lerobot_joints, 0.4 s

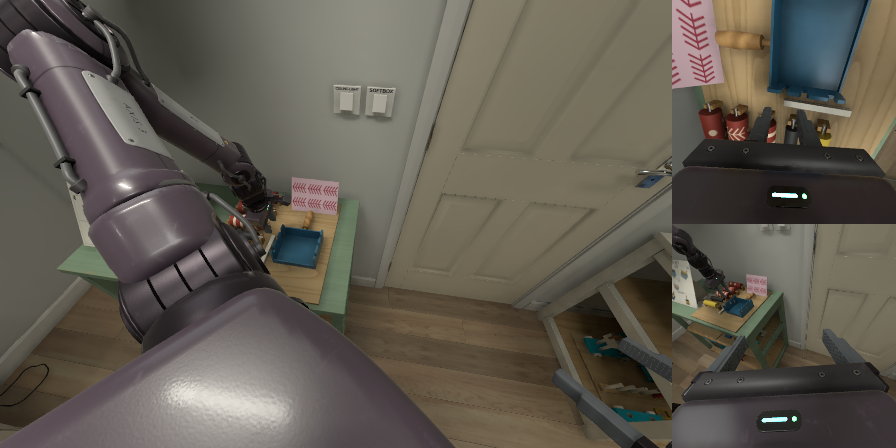R joints 7 55 7 136 -64 11 -110, 406 -94 344, 31 85 -42, 94 -35 -2, 110. L joints 6 122 -65 110 -19 4 -130, 259 599 108, 17 15 -97, -73 -64 -23, 36. Torso joints 741. Base. Camera 102 63 690, 42 52 -75, 78 -63 0
{"right_j1.pos": 6.7, "right_j2.pos": 54.7, "right_j3.pos": 6.5, "right_j4.pos": 136.1, "right_j5.pos": -64.3, "right_j6.pos": 10.6, "right_j7.pos": -110.3, "right_grip.pos": 100, "left_j1.pos": 5.9, "left_j2.pos": 121.8, "left_j3.pos": -64.6, "left_j4.pos": 110.4, "left_j5.pos": -19.0, "left_j6.pos": 4.1, "left_j7.pos": -129.9, "left_grip.pos": 32, "t1.pos": 740.9, "forward.pos": 0.0, "left.pos": 0.0, "turn_left.pos": 0.0}

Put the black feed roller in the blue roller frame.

{"right_j1.pos": 6.9, "right_j2.pos": 54.7, "right_j3.pos": 6.4, "right_j4.pos": 136.0, "right_j5.pos": -64.3, "right_j6.pos": 10.6, "right_j7.pos": -110.3, "right_grip.pos": 100, "left_j1.pos": 9.1, "left_j2.pos": 125.2, "left_j3.pos": -88.1, "left_j4.pos": 110.4, "left_j5.pos": 6.2, "left_j6.pos": 0.1, "left_j7.pos": -138.3, "left_grip.pos": 32, "t1.pos": 740.9, "forward.pos": -0.2, "left.pos": -0.2, "turn_left.pos": 0.0}
